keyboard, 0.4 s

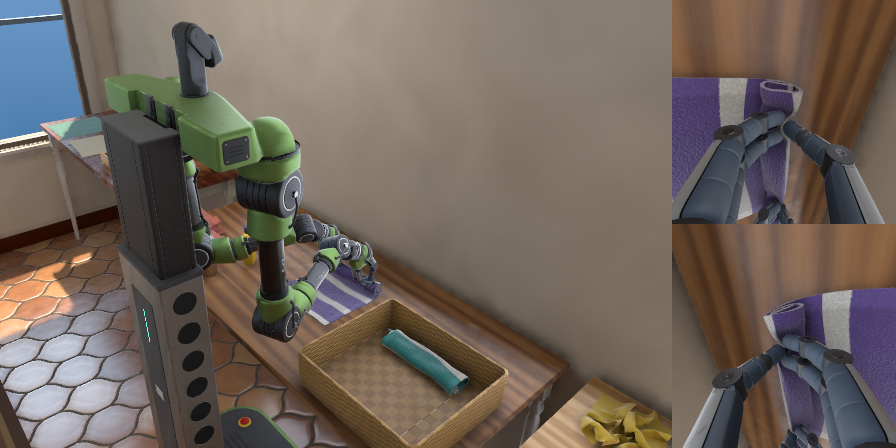R 121 1072 1564, 29 93 24, -71 38 -60, 0, tips 0 -7 146, 12 7 148, -12 4 146. L 15 1072 1680, 28 93 24, 70 -37 61, 0, tips 0 7 146, 12 -8 147, -12 -7 147. Base. Camera 1920, 0 48 88, 100 -1 0

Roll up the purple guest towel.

R> a16 r1 s14 i9 l11 L> a16 s13 i9 l11
